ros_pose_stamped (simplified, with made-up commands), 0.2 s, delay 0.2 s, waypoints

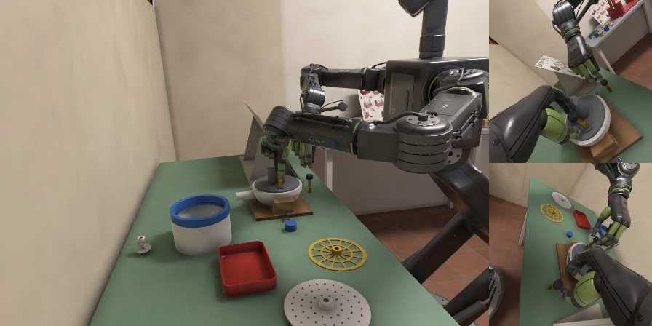R 376 -13 110, 0 0 -100, 45 90 0, 32, tips 15 23 124, 24 70 125, 6 71 125, -10 40 66, -22 39 60. L 482 121 145, 5 -28 -96, -1 96 -29, 32, tips 15 -23 125, 23 -70 126, 6 -70 125, -10 -40 66, -21 -39 59. Base. Camera 535 1030 457, 5 -95 -31, -100 -3 -7
right_pose: {position: {x: 0.3762, y: -0.0131, z: 0.1100}, orientation: {x: 0.229, y: 0.973, z: 0.002, w: 0.000}}
right_gripper: {position: 0.0319}
right_thumb: {thumb_x: 0.0148, thumb_y: 0.0235, thumb_z: 0.1241}
right_index: {index_x: 0.0242, index_y: 0.0703, index_z: 0.1254}
right_middle: {middle_x: 0.0062, middle_y: 0.0705, middle_z: 0.1254}
right_ring: {ring_x: -0.0103, ring_y: 0.0403, ring_z: 0.0659}
right_little: {little_x: -0.0218, little_y: 0.0392, little_z: 0.0596}
left_pose: {position: {x: 0.4824, y: 0.1208, z: 0.1449}, orientation: {x: -0.010, y: 0.989, z: -0.144, w: 0.025}}
left_gripper: {position: 0.0322}
left_thumb: {thumb_x: 0.0149, thumb_y: -0.0230, thumb_z: 0.1247}
left_index: {index_x: 0.0235, index_y: -0.0703, index_z: 0.1258}
left_middle: {middle_x: 0.0059, middle_y: -0.0700, middle_z: 0.1254}
left_ring: {ring_x: -0.0096, ring_y: -0.0402, ring_z: 0.0658}
left_little: {little_x: -0.0210, little_y: -0.0395, little_z: 0.0594}
base: {forward: 0.0000, left: 0.0000, turn_left: 0.000}

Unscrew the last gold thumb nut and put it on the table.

right_pose: {position: {x: 0.3765, y: -0.0138, z: 0.1099}, orientation: {x: 0.229, y: 0.973, z: 0.002, w: 0.000}}
right_gripper: {position: 0.0328}
right_thumb: {thumb_x: 0.0150, thumb_y: 0.0236, thumb_z: 0.1241}
right_index: {index_x: 0.0242, index_y: 0.0712, index_z: 0.1253}
right_middle: {middle_x: 0.0062, middle_y: 0.0707, middle_z: 0.1255}
right_ring: {ring_x: -0.0104, ring_y: 0.0400, ring_z: 0.0654}
right_little: {little_x: -0.0210, little_y: 0.0384, little_z: 0.0588}
left_pose: {position: {x: 0.4833, y: 0.1187, z: 0.1458}, orientation: {x: 0.109, y: 0.983, z: -0.142, w: 0.040}}
left_gripper: {position: 0.0330}
left_thumb: {thumb_x: 0.0149, thumb_y: -0.0223, thumb_z: 0.1246}
left_index: {index_x: 0.0234, index_y: -0.0703, index_z: 0.1259}
left_middle: {middle_x: 0.0059, middle_y: -0.0695, middle_z: 0.1254}
left_ring: {ring_x: -0.0096, ring_y: -0.0404, ring_z: 0.0653}
left_little: {little_x: -0.0208, little_y: -0.0395, little_z: 0.0596}
base: {forward: 0.0003, left: 0.0003, turn_left: 0.000}
